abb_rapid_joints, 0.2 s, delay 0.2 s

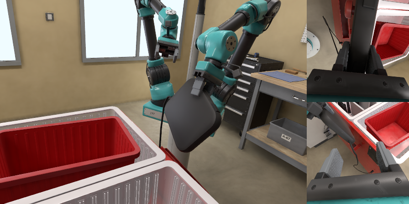R joints -45 4 123 87 -27 -98, 431 10 449, 84 35 -41, 43 -89 13, 70. L joints -15 13 113 -32 35 -92, 594 225 372, 45 -12 -89, 71 -56 43, 34. Camera 1297 385 618, -83 -40 -38, -46 88 8
T_ROB_R: MoveAbsJ [-44.7,3.8,122.9,86.5,-27.3,-97.9], vmax, fine, tool0;
T_ROB_R: g_MoveTo 70.0;
T_ROB_L: MoveAbsJ [-14.8,12.8,112.7,-31.8,34.8,-92.4], vmax, fine, tool0;
T_ROB_L: g_MoveTo 34.0;

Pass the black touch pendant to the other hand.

T_ROB_R: MoveAbsJ [-44.5,9.9,119.2,86.3,-26.7,-126.1], vmax, fine, tool0;
T_ROB_L: MoveAbsJ [-18.7,11.0,107.4,-5.9,35.2,-115.4], vmax, fine, tool0;
T_ROB_L: g_MoveTo 0.3;
